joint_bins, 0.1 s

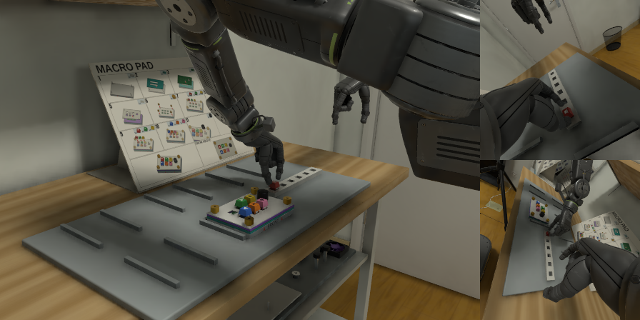R joints 123 96 -121 135 100 -58 -19, 362 -271 154, 0 0 -100, 57 82 0, 40, tips 12 3 104, 12 75 105, 5 37 62, -8 34 55, -18 32 50. L joints 108 7 -136 93 -9 23 113, 435 -77 49, -17 -4 -98, -3 100 -3, 13, tips 12 -22 105, 13 -57 105, 6 -38 61, -8 -35 55, -18 -33 50. Torso joints 671. Base. Camera -41 673 361, 58 -76 -30, -79 -61 3

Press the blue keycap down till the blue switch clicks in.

128 128 128 128 128 128 128 128 128 128 128 128 128 128 128 128 128 128 128 128 128 128 128 138 121 120 139 138 107 144 38 128 128 128 128 128 128 128 128 128 128 128 128 128 128 128 128 128 128 128
